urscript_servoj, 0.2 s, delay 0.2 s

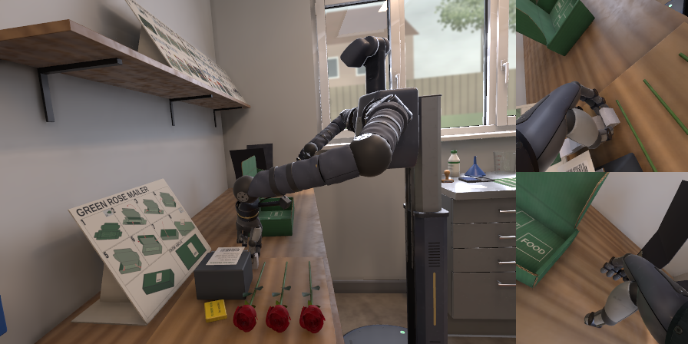R joints 19 97 -50 131 27 -37 73, 412 -378 103, 8 0 -100, 100 -1 8, 80, tips 15 -1 124, 21 94 125, 4 94 125, -12 94 122, -28 95 107. L joints 52 66 -67 85 99 -64 -82, 499 387 38, 13 22 -97, -2 97 22, 27, tips 15 -25 124, 24 -67 125, 6 -67 125, -10 -40 64, -21 -39 58. Torso joints 772. Base. Camera 340 1214 393, 15 -98 -13, -99 -14 -8
servoj([0.3239, 1.6946, -0.8807, 2.2826, 0.4741, -0.6521, 1.2708]) # right
rq_move(43) # right
set_thumb([0.015, -0.001, 0.124]) # right
set_index([0.021, 0.094, 0.125]) # right
set_middle([0.004, 0.094, 0.125]) # right
set_ring([-0.012, 0.094, 0.122]) # right
set_little([-0.028, 0.095, 0.107]) # right
servoj([0.9123, 1.1528, -1.1697, 1.4890, 1.7342, -1.1228, -1.4333]) # left
rq_move(182) # left
set_thumb([0.015, -0.025, 0.124]) # left
set_index([0.024, -0.067, 0.125]) # left
set_middle([0.006, -0.067, 0.125]) # left
set_ring([-0.010, -0.040, 0.064]) # left
set_little([-0.021, -0.039, 0.058]) # left
set_torso([0.772])
set_base([0.000, 0.000, 0.0000])

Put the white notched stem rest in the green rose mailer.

servoj([0.3239, 1.6965, -0.8821, 2.2833, 0.4719, -0.6503, 1.2735]) # right
set_thumb([0.015, 0.000, 0.124]) # right
set_ring([-0.012, 0.095, 0.122]) # right
servoj([0.9327, 1.1883, -1.1542, 1.5600, 1.7319, -1.1510, -1.3816]) # left
rq_move(224) # left
set_thumb([0.017, -0.046, 0.117]) # left
set_index([0.023, -0.056, 0.122]) # left
set_middle([0.005, -0.055, 0.120]) # left
set_ring([-0.010, -0.040, 0.059]) # left
set_little([-0.020, -0.039, 0.055]) # left
set_base([0.000, 0.000, -0.0001])
